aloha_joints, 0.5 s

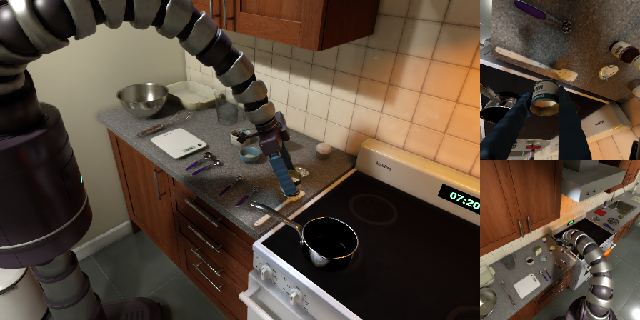R joints 24 23 -22 16 -6 8 45, 754 -36 89, 41 -15 -90, 35 94 1, 59. Torso joints 357. Camera 430 -801 688, 17 82 -55, 98 -21 0
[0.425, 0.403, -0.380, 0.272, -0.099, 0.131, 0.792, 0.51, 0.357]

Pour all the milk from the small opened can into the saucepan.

[0.456, 0.429, -0.340, 0.202, -0.282, 0.242, 1.143, 0.43, 0.357]
